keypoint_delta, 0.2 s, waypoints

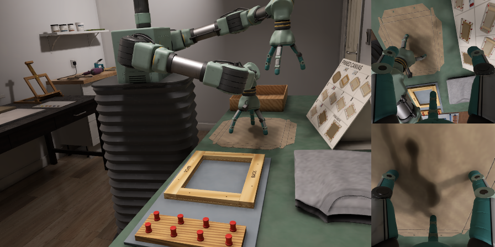R 244 428 1252, 0 100 0, -63 0 78, 142, tips 0 -82 146, 71 44 146, -72 42 146. L 374 176 1226, 0 100 0, 100 0 1, 142, tips 0 82 147, 71 -41 147, -71 -41 147. Base. Camera 441, -2 29 96, 100 8 0

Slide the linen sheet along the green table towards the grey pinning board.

R500509494494501506503500495t500500500i501491502m504496502 L501500499499501501499501501 B500500500
